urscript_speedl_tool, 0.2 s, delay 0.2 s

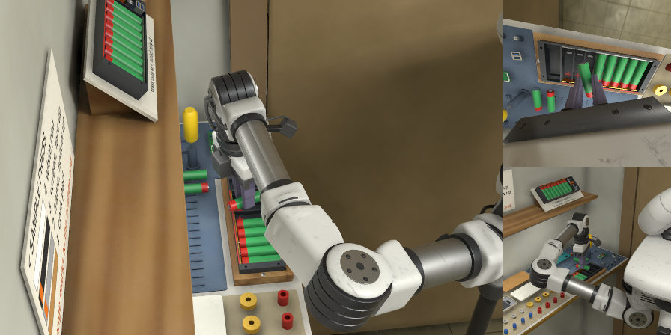R -12 961 959, 7 100 1, 48 -3 -88, 17. Camera 1021, 0 68 73, 100 0 0

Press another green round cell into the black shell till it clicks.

speedl(in_tool([0.014, 0.004, 0.010, 0.00, 0.03, 0.36]), a=5)
rq_move(235)
